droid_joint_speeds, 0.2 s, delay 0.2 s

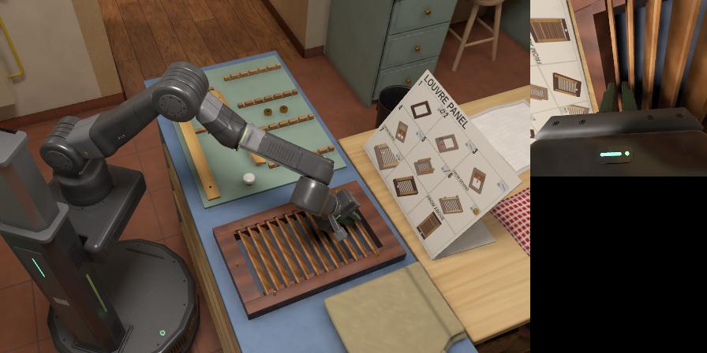R joints 89 60 50 36 42 32, 111 -771 913, 40 -50 -76, -47 60 -64, 11. Torso joints 451. Base. Camera -695 -747 2001, 62 17 -76, 27 -96 0

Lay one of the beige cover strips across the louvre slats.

[0.08, -0.35, 0.30, -0.06, 0.09, -0.01, 0.55, -0.001, 0.000, 0.000, 0.00]
